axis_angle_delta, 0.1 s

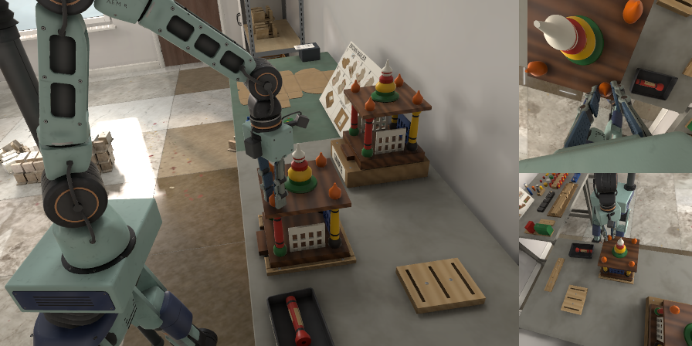R 387 157 215, 1 1 -100, 69 -72 0, 27. Base. Camera 471 -565 765, -13 82 -55, 99 9 -10

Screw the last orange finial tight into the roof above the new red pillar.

position: 0.0 0.0 -0.2; rotation: 0.00 0.04 1.00 12.5; gripper: 3.7
